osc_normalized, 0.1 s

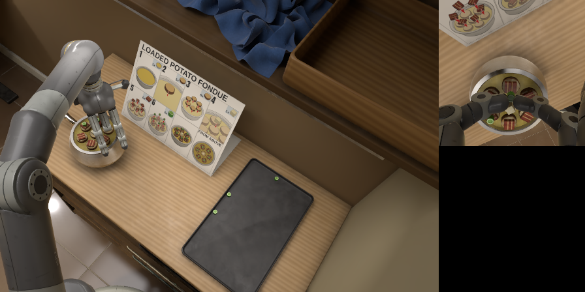R 444 540 944, -1 -5 -100, -23 -97 5, 5, tips 0 -16 158, 30 113 166, 0 12 161, -30 116 164. Base. Camera 285 -141 1923, 36 35 -87, 79 -61 8

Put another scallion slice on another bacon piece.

[-0.003, -0.003, -0.033, 0.000, 0.000, 0.000, 1.00, 0.000, 0.000, 0.000, 0.000, 0.000, 0.000, 0.000, 0.000, 0.000, 0.000, 0.000, 0.000, 0.000, 0.000, 0.000]
